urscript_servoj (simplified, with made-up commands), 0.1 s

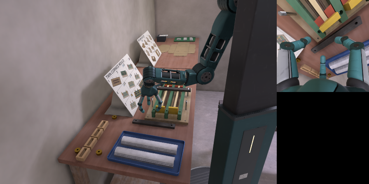R joints -83 13 90 -41 -102 -96, 199 358 94, 0 1 -100, -98 18 0, 75, tips 0 -46 153, 40 23 152, -40 23 153. Torso joints 829. Base. Camera -705 604 701, 86 -18 -47, -24 -97 -8
servoj([-1.4409, 0.2226, 1.5789, -0.7172, -1.7734, -1.6771])
rq_move(125)
set_thumb([0.000, -0.046, 0.153])
set_index([0.040, 0.023, 0.152])
set_middle([-0.040, 0.023, 0.153])
set_torso([0.829])
set_base([0.000, 0.000, 0.0000])

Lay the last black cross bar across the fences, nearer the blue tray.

servoj([-1.4529, 0.3424, 1.3182, -0.6929, -1.7859, -1.4509])
set_base([0.000, 0.000, -0.0001])
